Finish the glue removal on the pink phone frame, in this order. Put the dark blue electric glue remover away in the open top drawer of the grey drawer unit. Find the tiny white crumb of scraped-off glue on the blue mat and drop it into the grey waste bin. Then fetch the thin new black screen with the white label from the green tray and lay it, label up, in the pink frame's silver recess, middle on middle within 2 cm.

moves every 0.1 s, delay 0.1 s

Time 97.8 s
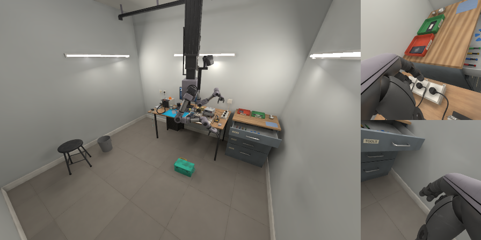C527 R602707545509599509599493487096t515488623i526605624m505606625r484606622l460602603e496662566 L663658700500600500407500463053t515500624i525408625m505457574r489460566l473462560e582664704

B523497489
B517497491
B512498494
B506499497
B504500499
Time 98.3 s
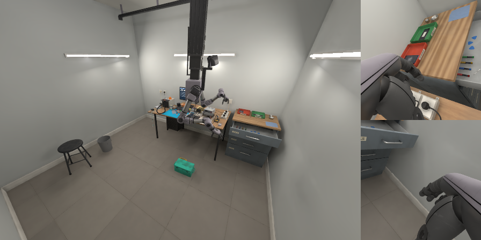C527 R608708538509599508598493483096t515488623i526605624m505606625r484606622l460602603e504662563 L676658691500600500406500466053t515500624i525408625m505457574r489460566l473462560e595664698

B507503500
B515506500
B524509500
B532512500
B538515500
